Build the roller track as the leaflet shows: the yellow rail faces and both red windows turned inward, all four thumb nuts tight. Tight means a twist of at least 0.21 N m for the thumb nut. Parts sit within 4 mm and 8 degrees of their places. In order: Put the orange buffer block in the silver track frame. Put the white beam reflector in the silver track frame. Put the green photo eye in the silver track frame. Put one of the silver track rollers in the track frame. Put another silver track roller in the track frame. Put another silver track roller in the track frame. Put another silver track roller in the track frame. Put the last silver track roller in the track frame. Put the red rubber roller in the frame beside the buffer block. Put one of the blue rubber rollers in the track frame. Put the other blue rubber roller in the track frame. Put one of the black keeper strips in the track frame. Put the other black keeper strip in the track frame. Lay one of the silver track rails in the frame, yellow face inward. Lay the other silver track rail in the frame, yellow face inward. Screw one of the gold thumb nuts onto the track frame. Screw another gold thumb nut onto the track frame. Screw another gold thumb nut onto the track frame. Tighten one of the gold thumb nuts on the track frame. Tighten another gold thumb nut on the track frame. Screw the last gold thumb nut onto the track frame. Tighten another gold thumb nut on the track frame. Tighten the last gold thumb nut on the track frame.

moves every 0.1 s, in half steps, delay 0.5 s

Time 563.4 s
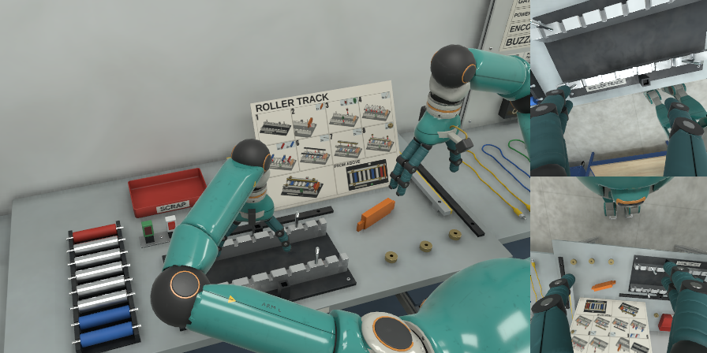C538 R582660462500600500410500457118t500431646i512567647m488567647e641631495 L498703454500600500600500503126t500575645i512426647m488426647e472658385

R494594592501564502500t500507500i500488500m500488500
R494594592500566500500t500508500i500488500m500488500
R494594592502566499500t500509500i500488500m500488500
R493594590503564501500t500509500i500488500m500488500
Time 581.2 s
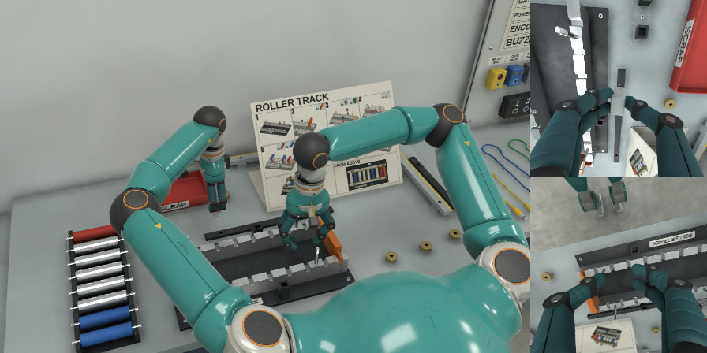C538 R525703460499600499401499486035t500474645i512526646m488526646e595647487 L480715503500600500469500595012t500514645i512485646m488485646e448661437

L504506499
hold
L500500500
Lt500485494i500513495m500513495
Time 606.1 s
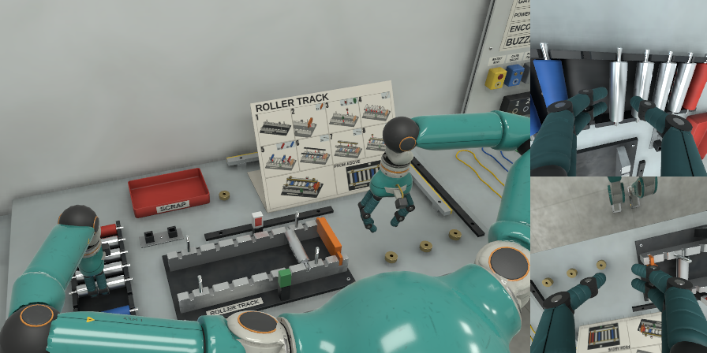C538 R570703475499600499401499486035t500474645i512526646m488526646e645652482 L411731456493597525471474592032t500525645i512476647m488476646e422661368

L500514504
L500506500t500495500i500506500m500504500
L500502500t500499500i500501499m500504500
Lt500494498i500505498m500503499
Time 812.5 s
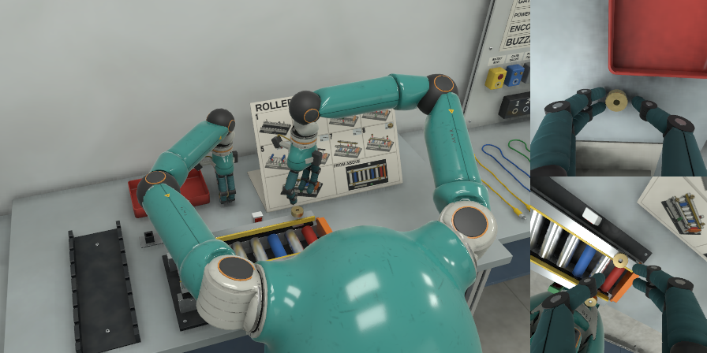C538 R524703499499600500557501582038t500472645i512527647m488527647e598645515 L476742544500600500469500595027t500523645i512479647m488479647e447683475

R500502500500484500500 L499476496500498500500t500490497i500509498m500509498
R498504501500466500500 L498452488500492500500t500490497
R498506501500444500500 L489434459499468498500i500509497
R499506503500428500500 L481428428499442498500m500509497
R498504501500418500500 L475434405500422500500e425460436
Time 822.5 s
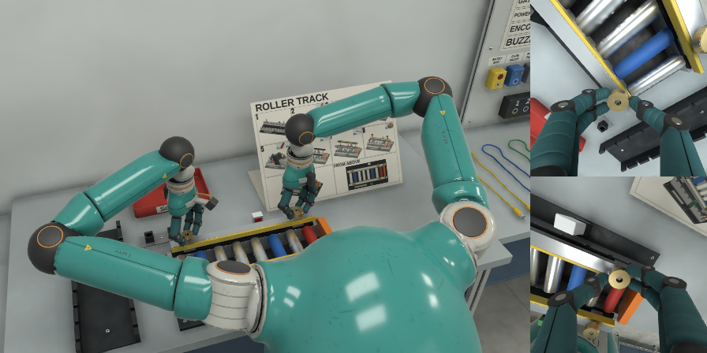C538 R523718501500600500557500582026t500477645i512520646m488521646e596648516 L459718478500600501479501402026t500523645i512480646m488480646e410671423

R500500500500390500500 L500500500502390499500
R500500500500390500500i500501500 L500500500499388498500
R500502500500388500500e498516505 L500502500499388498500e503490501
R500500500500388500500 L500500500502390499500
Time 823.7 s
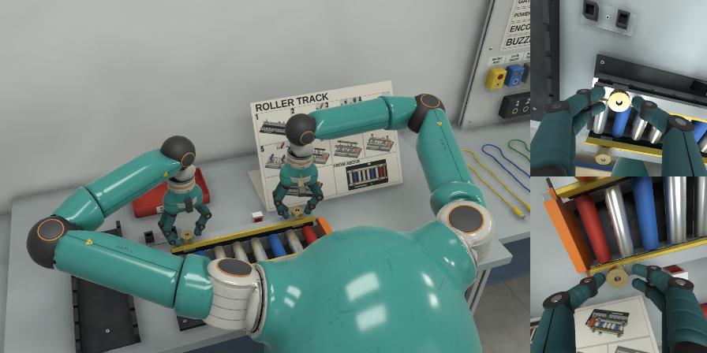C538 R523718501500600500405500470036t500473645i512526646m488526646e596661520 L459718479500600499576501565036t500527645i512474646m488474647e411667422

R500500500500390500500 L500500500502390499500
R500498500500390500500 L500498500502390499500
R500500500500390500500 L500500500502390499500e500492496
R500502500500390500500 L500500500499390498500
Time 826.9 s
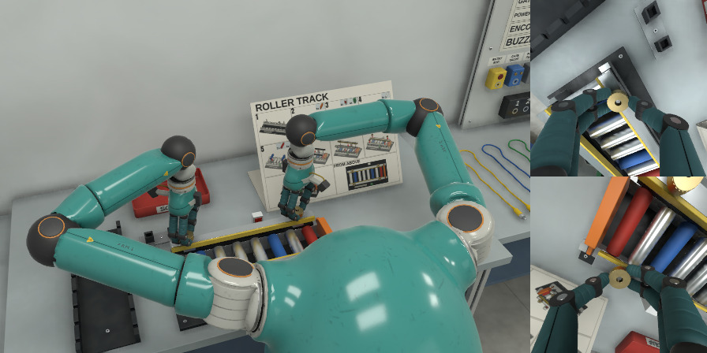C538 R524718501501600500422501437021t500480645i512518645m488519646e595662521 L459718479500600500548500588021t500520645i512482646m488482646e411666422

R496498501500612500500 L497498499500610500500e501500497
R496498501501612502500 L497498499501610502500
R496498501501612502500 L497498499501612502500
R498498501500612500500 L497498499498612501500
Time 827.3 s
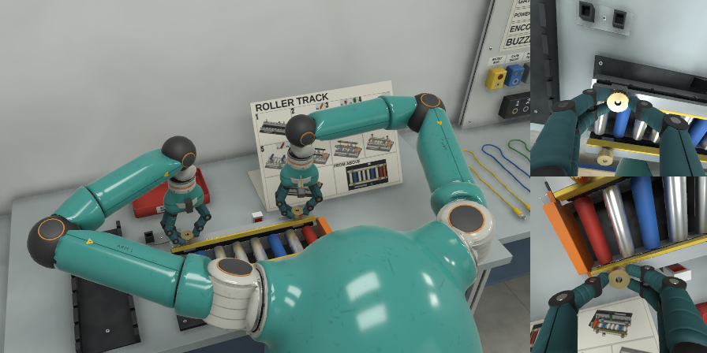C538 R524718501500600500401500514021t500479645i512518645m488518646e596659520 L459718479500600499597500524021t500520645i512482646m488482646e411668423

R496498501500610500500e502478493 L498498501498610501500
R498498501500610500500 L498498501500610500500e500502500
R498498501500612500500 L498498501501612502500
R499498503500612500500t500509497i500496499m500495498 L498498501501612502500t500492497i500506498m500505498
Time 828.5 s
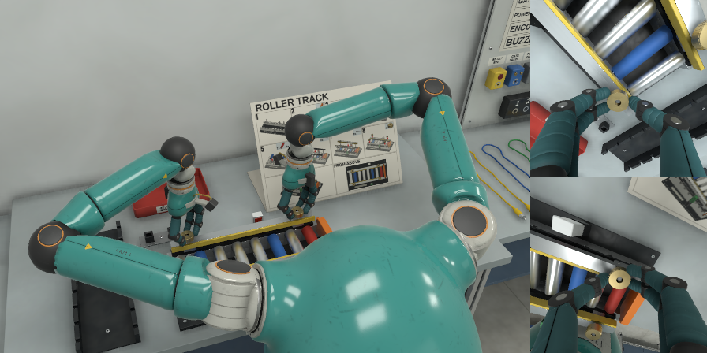C538 R523718501500600500571500571025t500478645i512519645m488521646e596647516 L459718478500600500462500407025t500522645i512480646m488480646e410670423

R502500499500388500500e500516504 L500500500502390499500e499492498
R500500500500390500500i500502501 L500500500500390500500
R500500500500390500500 L500500500500390500500
R500502500500388500500i500501500 L500502500502388499500e504490499
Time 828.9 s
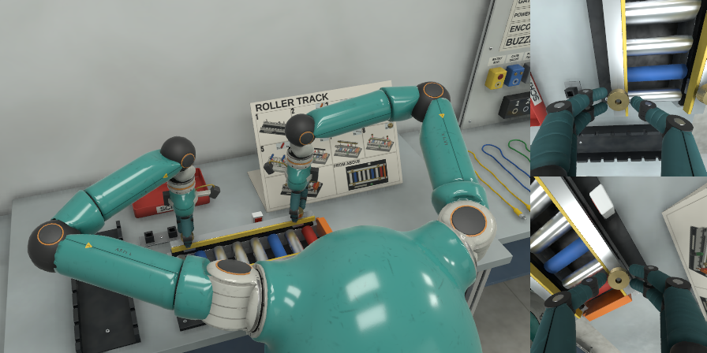C538 R523718501500600500499500600032t500474645i512523646m488524646e596652518 L459718478500600500540500408034t500526645i512475646m488475646e410670423

R500500500500388500500e497512503 L500500500502388499500
R500500500500388500500 L502498499502390499500
R500498500502390499500 L500498500500390500500
R500500500500390500500 L500502500499388498500
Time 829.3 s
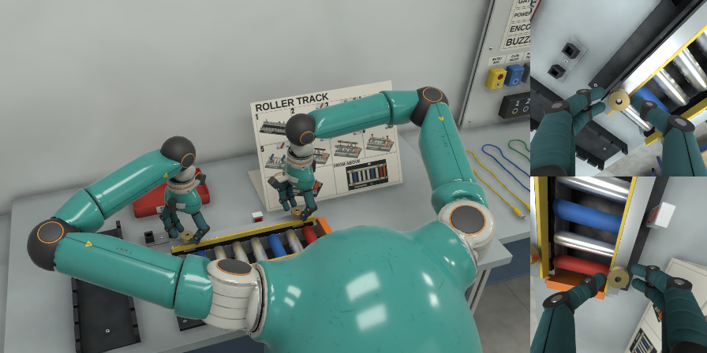C538 R523718501500600500426500567035t500473645i512525647m488526646e596656519 L459718478499600500594501467037t500527645i512474646m488474646e411669423

R500502500500390500500e499512503 L500502500501388497500
R500502500500388500500 L500500500502390499500
R500500500500388500500 L500498500500390500500
R500500500500390500500 L500500500500388500500e503492501
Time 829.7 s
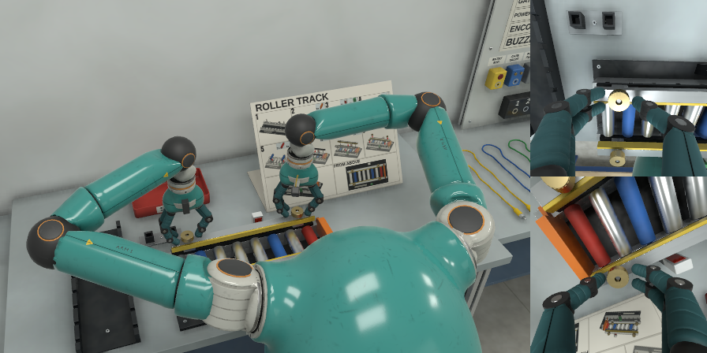C538 R523718501500600500400500490036t500473645i512526646m488526646e596660520 L459718478499600500588501547037t500527645i512474646m488474646e411667422

R500500500500390500500 L499500503502388499500
R500500500500388500500e496512501 L500500500502390499500
R500500500500390500500 L499500498500390500500
R500500500502390499500 L500500500500390500500
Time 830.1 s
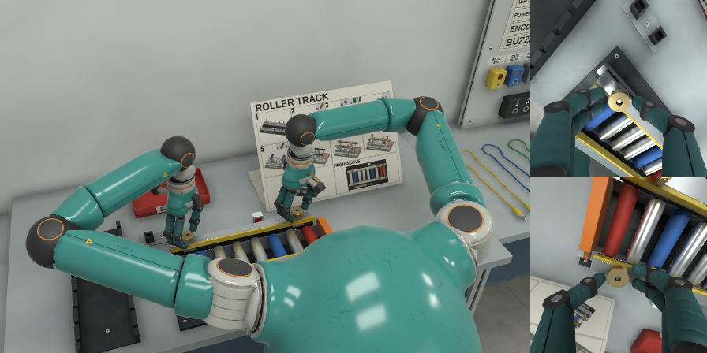C538 R524718501500600500440500420036t500473645i512526646m488526646e595664521 L459718478500600499525501597037t500527645i512474646m488474646e411667422

R500502500500390500500e496512501 L501502502502390499500
R500500500500390500500 L500500500502390499500
R500500500500390500500 L500500500501390497500
R500500500500388500500t500503500i500496500m500496500 L500500500501388497500t500497500i500503500m500503500e504490499
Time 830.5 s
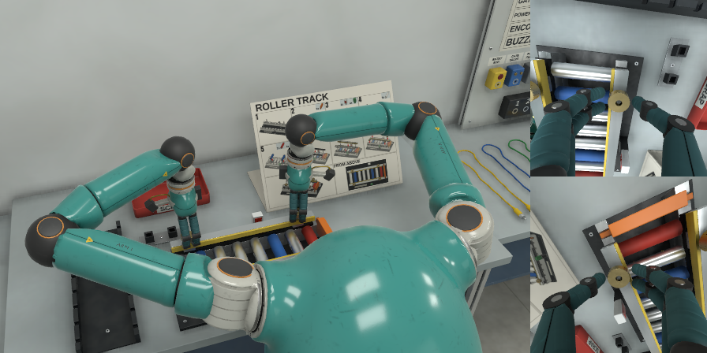C538 R523718501500600500518500402036t500473645i512526646m488526646e595667522 L459718478500600500445500584037t500527645i512474646m488474646e411665421

R500500500500388500500t500511500i500489500m500489500e498508501 L500500500500388500500t500489500i500511500m500511500
R500500500500396500500t500503500i500498500m500498500 L500498500500396500500t500499500i500501500m500500501
R500500500500436500500t500501500i500498500m500498500 L500500500500436500500t500496499i500504499m500503499
R500500500500478500500t500501500i500499500m500499500 Lt500492497i500505498m500505498
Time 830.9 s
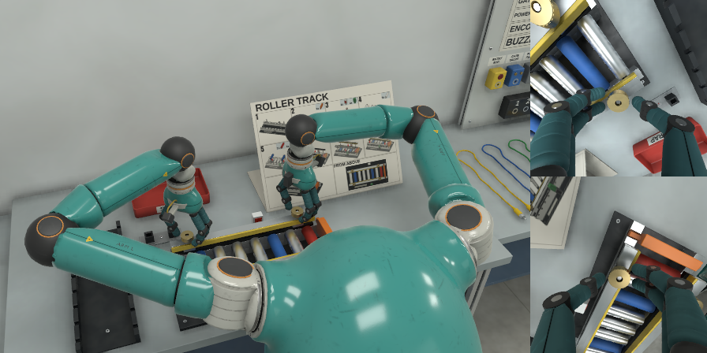C538 R523718501500600500585500447036t500473645i512526646m488526646e595670522 L459718479500600500401500517037t500527645i512474646m488474646e411665421

R500500500500496500500t500507499i500494499m500494499 L500500500500496500500t500487496i500509498m500510497
Rt500511497i500491498m500491498
Rt500512496i500491497m500490497 Li500507498
R500500500500508500500 L502500499500508500500
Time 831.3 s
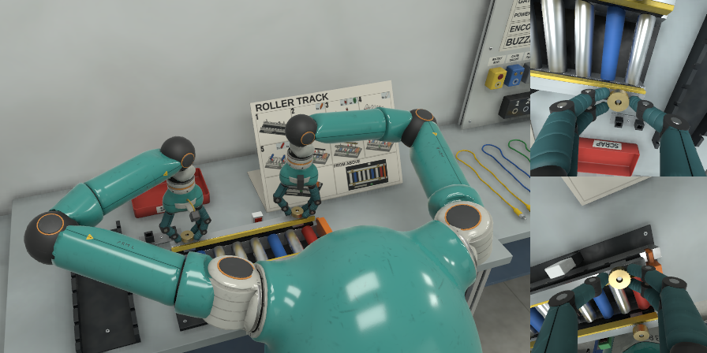C538 R523718501500600500599500513026t500478645i512521647m488521647e594672522 L459718479500600500413500450028t500523645i512479646m488478647e411663421

R500500500500546500500t500512496m500490497 L502500499500548500500i500507498
R502500499500588500500 L500500500500588500500
R502500499500608500500t500510496i500493498m500491497e504482499 L502498499500608500500
R499498498500610500500t500509497i500494499m500492498 L502500499498610501500e501498502
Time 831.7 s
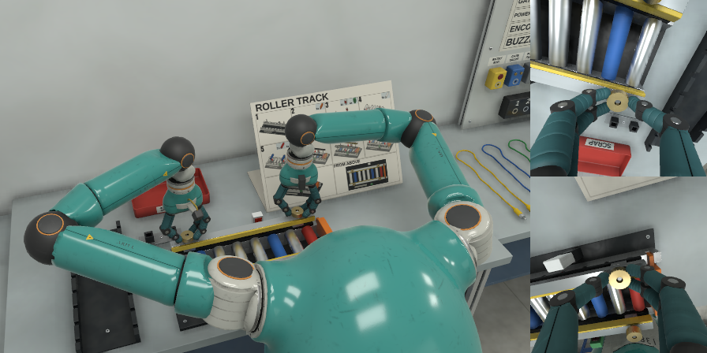C538 R523718501500600500599500515022t500480645i512518646m488519647e594672522 L459718479500600500414500448022t500520645i512481646m488482645e411663421

R499498498500610500500i500495499 L502500499498610501500
R499500498500612500500i500494498 L502498499498612501500
R499500498500612500500t500510496i500493497m500491497 L501498497500612500500
R499498498501610502500t500512496i500492497m500490497 L501500497500612500500
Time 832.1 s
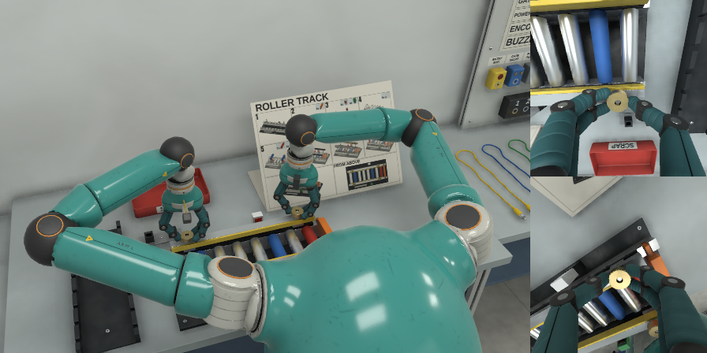C538 R523719501500600500596500471021t500480645i512518646m488519647e594671522 L459718479500600500401501490022t500520645i512481646m488482645e411664421

R497498499501610502500e503480497 L501500497500612500500
R497498499500612500500 L501498497498612501500
R497498499500612500500 L499498498499612503500
R497498499500612500500 L499500498501610502500e500502500
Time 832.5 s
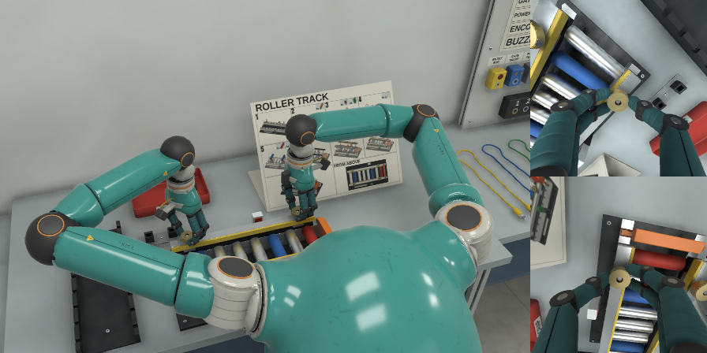C538 R524719501500600500534500406021t500480645i512518646m488519647e595668522 L459718479501600500432501574022t500521645i512481646m488482645e411665421

R496498500500610500500 L499500498500610500500
R496498500501610502500 L499498498498612501500
R496498500501612502500e500482496 L499498498498612501500
R496498501500612500500 L497500499498610501500
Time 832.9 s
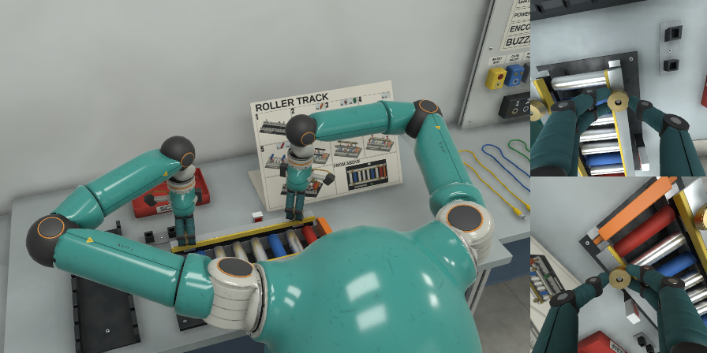C538 R524719501501600500454500411021t500480645i512518646m488519647e596664521 L459718479500600499509501600022t500521645i512482646m488482645e411666422

R496498501500612500500 L497500499500610500500
R496498501501610502500e502478495 L497498499501610502500e499500498
R496498501503610501500 L497498499501612502500
R497498503500612500500 L497498499498612501500
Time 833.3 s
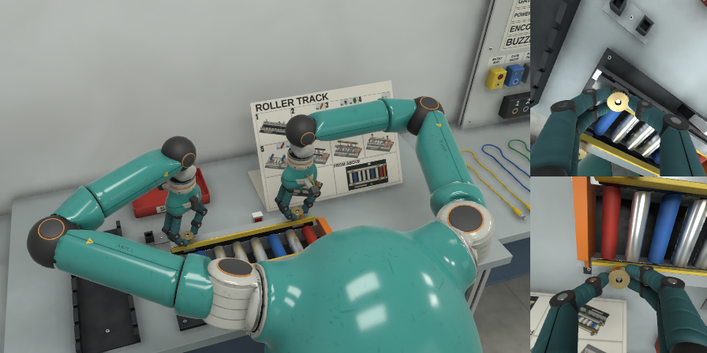C538 R524719501500600500403500474021t500479646i512517646m488519647e596661521 L459718479500600500579500561022t500521645i512481646m488482645e411667422

R497498503500612500500 L498498501498610501500
R499498503500612500500e502478493 L498500501499610503500t500489496m500505499e498502501
R499498503503612501500 L498498501501612502500
R499498503503612501500 L498498501500612500500
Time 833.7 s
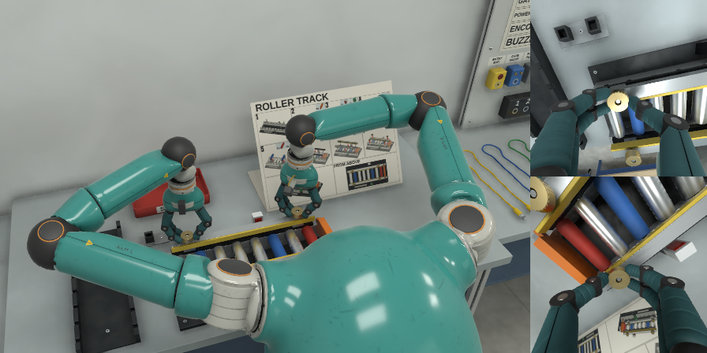C538 R524719501500600500415500553021t500479646i512517646m488519647e596657519 L459718478500600500599500483022t500521645i512481646m488482645e411668422

R499498503500610500500e499478492 L498500501498610501500
R501498502500610500500t500510497i500495499m500493498 L500498500498610501500t500492497i500506498m500504499
R500498500500612500500t500503499i500498500m500498499 L500498500500612500500t500497499i500502499m500501499e500502500
R500498500500596500500t500499500i500501500m500501500 L501500502500596500500t500501500i500499500m500499500
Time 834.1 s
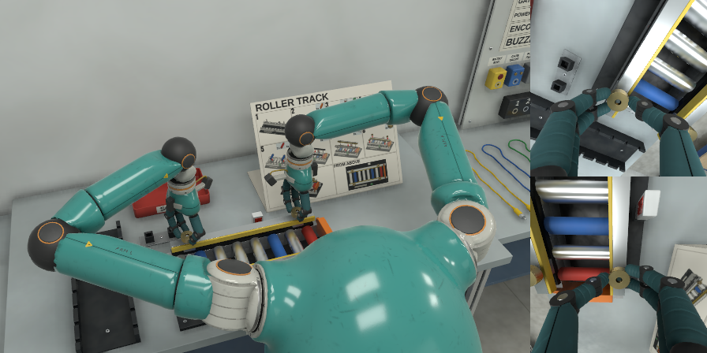C538 R524719501500600500482500598021t500479646i512517646m488519647e596653518 L459718478499600500554501416022t500521645i512481646m488482646e410669422

R500498500500520500500t500498500i500502500m500502500 L500498500500520500500t500502500i500498500m500498500
R500498500500436500500t500497500i500503500m500503500e501508504 L500498500500438500500t500503500i500497500m500497500
R500500500500396500500t500496500i500504500m500504500 L500500500500398500500t500504500i500496500m500496500
R500502500500390500500t500495500i500506500m500505500 L502500499500390500500i500496500m500495500
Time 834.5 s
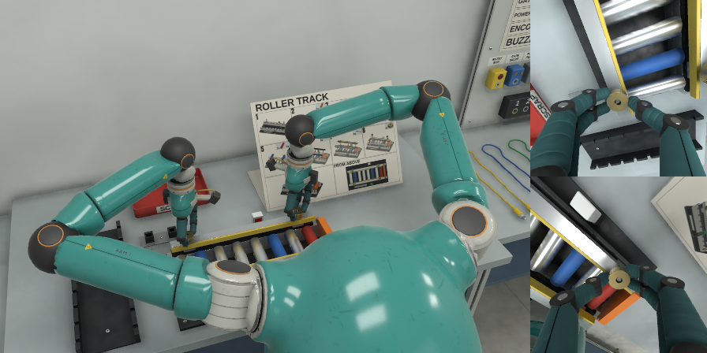C538 R523719501500600500560500580022t500479646i512518647m488519647e596649517 L459718478500600500475501403023t500521645i512481646m488482646e410671422

R500502500500390500500i500505500e501522508 L500502500502388499500i500496500e501490502
R500500500500388500500i500504500 L500500500502388499500t500501500m500497500
R501500497500388500500e500516506 L500500500502388499500t500501500
R500500500500390500500 L500500500501390497500
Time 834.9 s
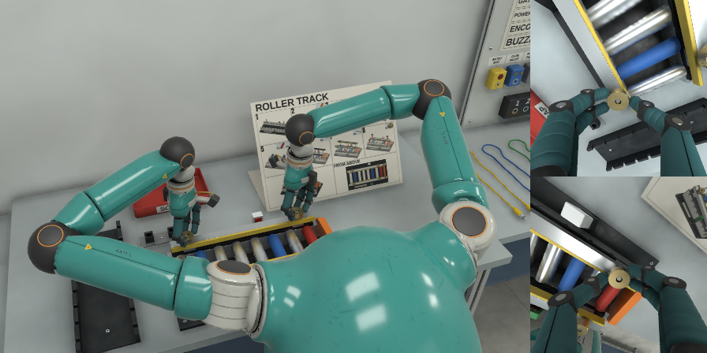C538 R523718501500600500539500592029t500476646i512521647m488523647e596650517 L459718478500600501498501400029t500524645i512478646m488478646e410670423

R500500500500390500500 L500500500501390497500
R500502500500390500500e498518505 L500502500500390500500
R500500500500390500500 L500500500500390500500e503490501
R500500500500390500500 L500500500502390499500
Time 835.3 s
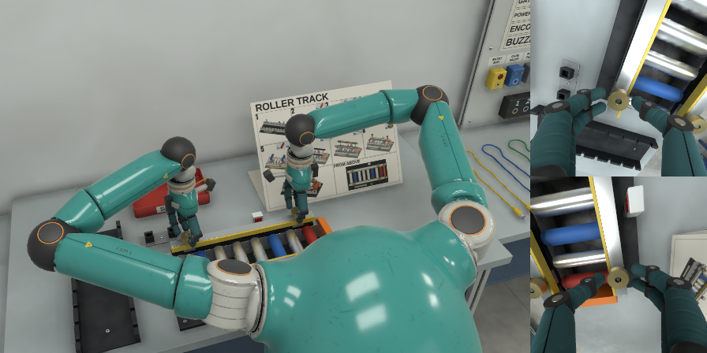C538 R524718501500600500458500591037t500472646i512526647m488526647e596654519 L459718478499600500573501432036t500527645i512474646m488474646e411669422

R500500500500388500500 L500498500502388499500
R500504500499388498500 L500502500499388498500
R501500502500388500500e499512503 L500500500499388498500
R500500500500390500500 L500500500500390500500
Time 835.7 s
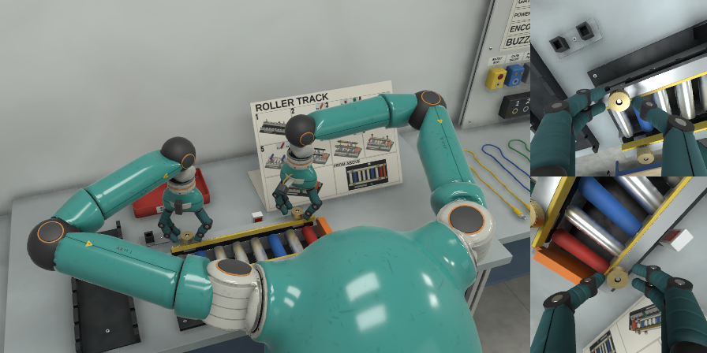C538 R523719501500600500405500532037t500472646i512526647m488526647e596658520 L459718478499600500600501507036t500527645i512474646m488474646e411668422

R500498500500390500500 L500500500502390499500
R500500500500390500500 L500500500502390499500e500492494
R500502500500388500500 L500500500500388500500
R500500500500388500500e496510501 L500500500500388500500
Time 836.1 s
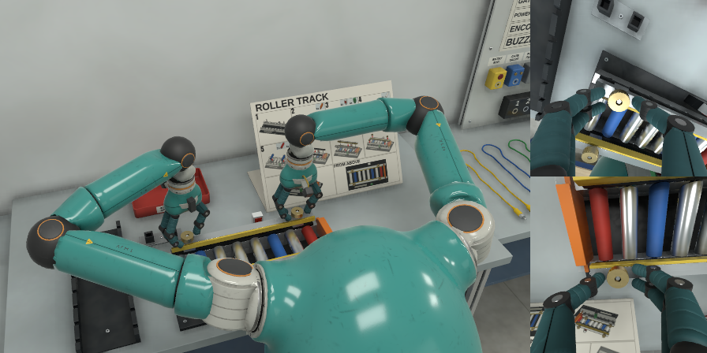C538 R523719501500600500413500451037t500472646i512526647m488526647e596662521 L459718478500600499562500578036t500527645i512474646m488474646e411667422

R500500500500390500500 L500500500500390500500
R500500500500390500500 L500500500502390499500e500492496
R500500500500388500500 L500500500502390499500
R500500500500388500500 L500500500502388499500
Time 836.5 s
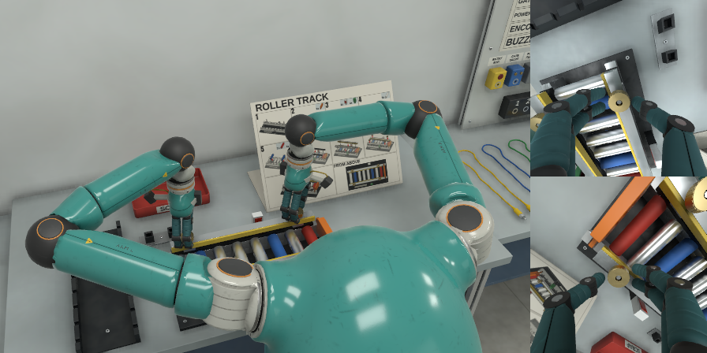C538 R523719501500600500467500406037t500472646i512526647m488526647e595665521 L459718478500600500495500600036t500527645i512474646m488474646e411666422

R500502500500390500500e501510502 L500500500499388498500
R500500500500390500500t500505500i500495500m500495500 L500500500499390498500t500497500i500503500m500503500
R500500500500390500500t500509500i500492500m500492500 L500500500502390499500t500489500i500511500m500511500e500492496
R500500500500396500500t500505499i500497499m500496499 L500500500502396499500t500498500i500502500m500501500
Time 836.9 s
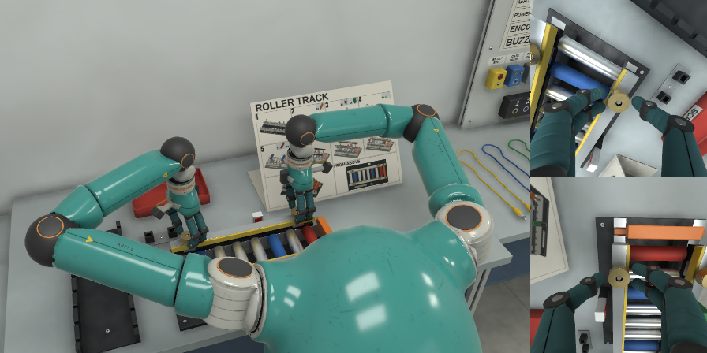C538 R523718501500600500556500417037t500472646i512526647m488526647e595669522 L459718478500600500417500555036t500527645i512474646m488474646e411665421

R500498500500434500500t500503500i500497500m500497500 L500500500500434500500t500499500i500501500m500501500
R500500500500476500500i500495500m500494500 L500500500t500501500i500504500m500504500
Ri500496500m500495500 Li500504500m500504500
Ri500498500m500499500 L500498500500500500500i500504500m500504500
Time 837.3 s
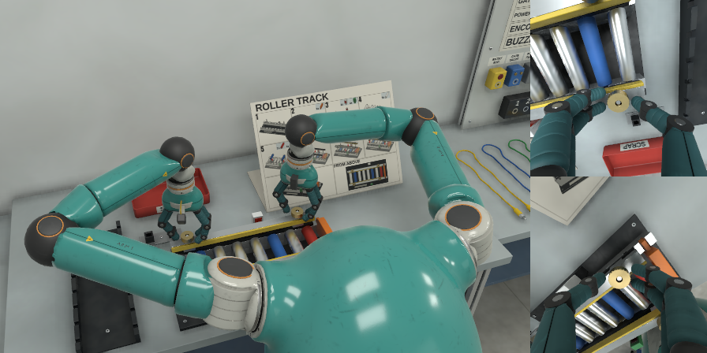C538 R523719501500600500597500475032t500475646i512524647m488524647e594670522 L459719478501600500401501486033t500525645i512475646m488476646e411664421

Rt500507498i500498499m500496498 L500500500t500498500i500501500m500501500
Rt500511496i500494498m500493497 Lt500493498i500504499m500504499
Rt500512496i500493498m500492497 Lt500489496i500507497m500508497
Rt500509497i500495498m500493498 Lt500489496i500509497m500509497
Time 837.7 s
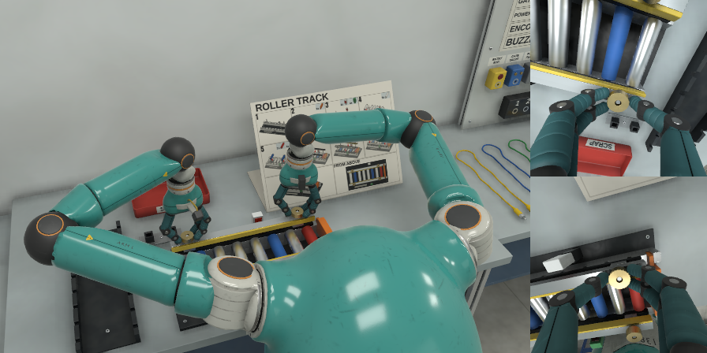C538 R524718501500600500599500515023t500478646i512519647m488519647e594672522 L459718478500600500414500449025t500523645i512481647m488481646e411663421

R500500500500526500500 L500500500500524500500t500489496i500509497m500510497
R500500500500570500500e502488499 L500498500500568500500m500509497
R500500500500600500500 L500498500500600500500
R500500500500608500500 L500500500498610501500e501498502
R499500498500610500500 L500500500498610501500
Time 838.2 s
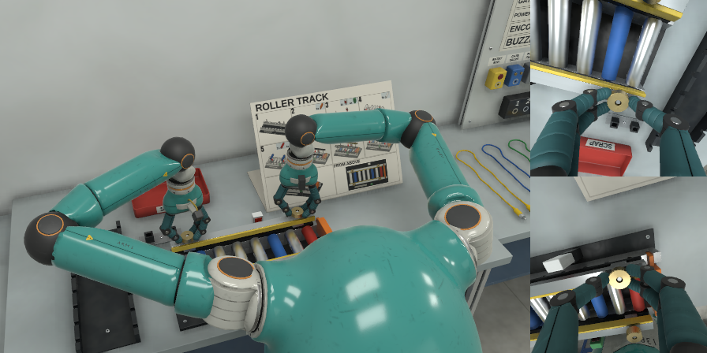C538 R523719501500600500599500514021t500480646i512518646m488519647e594672522 L459719478500600500414500449022t500521645i512482646m488482646e411664421

R499500498500612500500 L500498500500612500500
R499500498500612500500i500494498e504484499 L500498500500612500500
R499498498500610500500t500510496i500493498m500492497 L500498500501610502500
R499498498500610500500t500511496i500492498m500491497 L500498500501610502500
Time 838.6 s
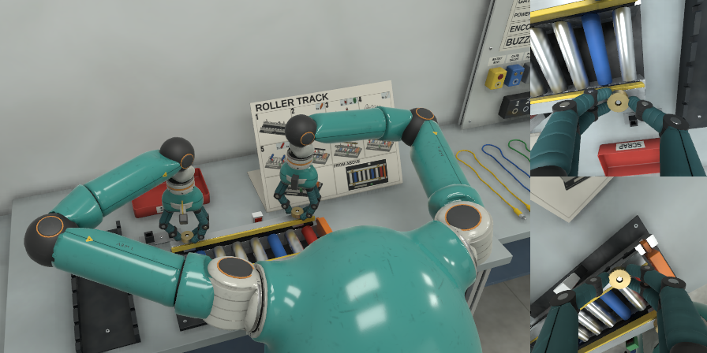C538 R523719501500600500588500452021t500480645i512518646m488519647e595670522 L459719479501600500401501511021t500521645i512483646m488482646e411664421

R497498499500610500500t500512496 L500498500498612501500
R497498499500610500500e501480497 L499498498498612501500e499498503
R497500499501612502500 L499498498500612500500
R497498499503612501500 L499498498500610500500
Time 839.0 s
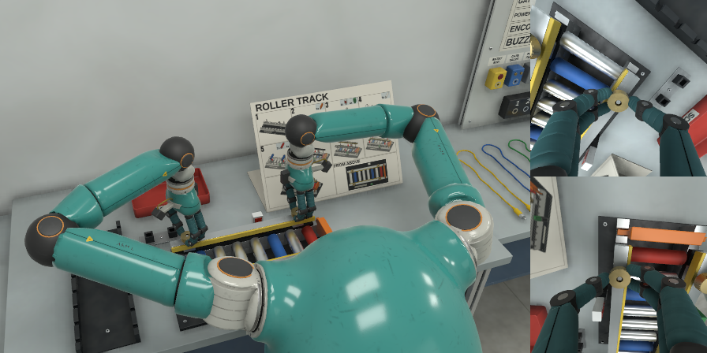C538 R524719501500600500524500403021t500480645i512518646m488518647e595667522 L459719479501600500440501580021t500521645i512483646m488482646e411665421

R497498499500612500500 L499500498501610502500
R496498500500612500500e499484496 L499498498501612502500
R496498500500610500500 L499498498498610501500
R496498501501610502500e502478495 L499500498498610501500
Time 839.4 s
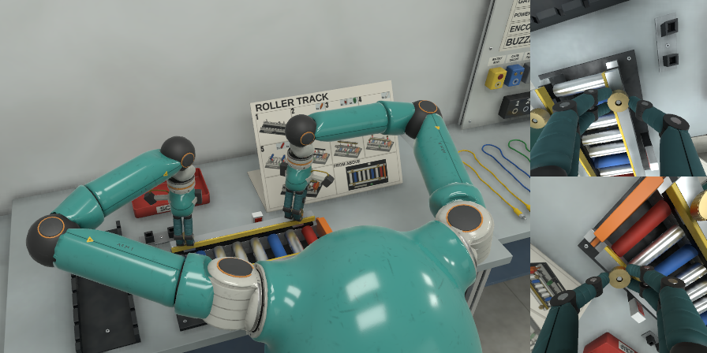C538 R524719501500600500445500416021t500480645i512518646m488518646e596664521 L459718479500600499519501598021t500521645i512483646m488483646e411666422

R496498501501612502500 L499498498498612501500
R498498501500612500500 L499498498498612501500e502500499
R496498501500612500500 L499498498498612501500
R496498501501610502500 L499498498500610500500
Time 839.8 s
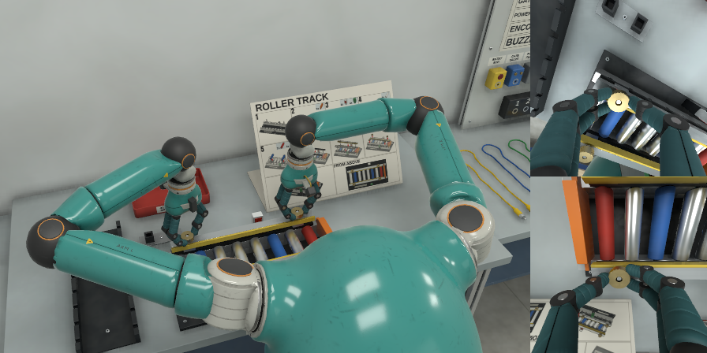C538 R524719501501600500404501474021t500480646i512518646m488518646e596662521 L459718479499600500579500561021t500521645i512483646m488483646e411667422

R498498501501610502500e502478495 L499498498500610500500
R498498501500612500500 L499498498498610501500
R498498501500612500500 L499498498498612501500
R498498501502612499500e499476492 L500498500500612500500
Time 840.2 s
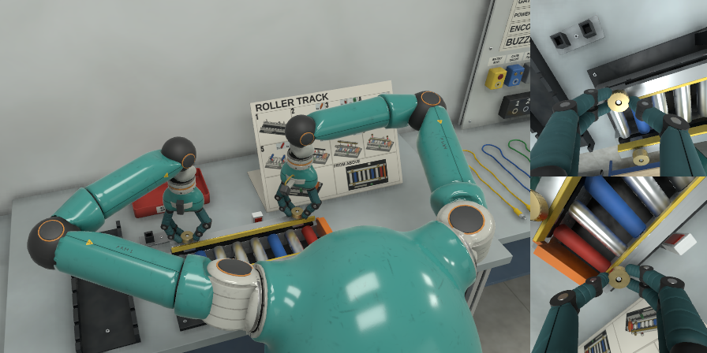C538 R524719501501600499421501562020t500480646i512517646m488518646e596657520 L459719479499600500596500473021t500521645i512483646m488483646e411668422

R498498501502612499500 L500498500500612500500e500500500
R498498501500610500500t500506498i500497499m500496499 L497498499501610502500t500494499i500504499m500504499
R498498501501610502500t500499500i500499500m500499500 L500498500501610502500t500501500i500501500m500501500
R500498500500562500500t500498500i500501500m500501500 Lt500502500i500499500m500499500
